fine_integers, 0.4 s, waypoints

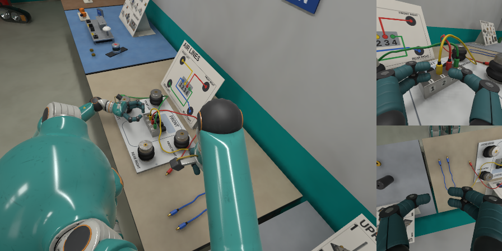R 361 -206 1165, 7 14 -99, 7 99 15, 30, tips 0 -24 130, 12 23 131, -12 23 131. L 375 405 865, 83 -55 -6, -55 -84 -2, 30, tips 0 24 130, 12 -23 130, -12 -22 130. Base. Camera 162 -477 1668, 33 63 -70, 91 -41 6
36055,-20573,116532,1202,30646,2207,2986,0,-2417,12979,1151,2279,13089,-1152,2279,13089,37549,40464,86480,19493,-6036,18553,2990,0,2433,12977,1152,-2293,13026,-1152,-2240,13044,0,0,0

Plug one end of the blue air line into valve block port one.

44860,-26837,115880,786,29384,4340,2957,0,-2394,12967,1151,2323,13101,-1152,2323,13101,32347,43709,90605,21420,-6569,16650,2983,0,2441,12974,1152,-2374,13039,-1151,-2321,13041,5,5,2
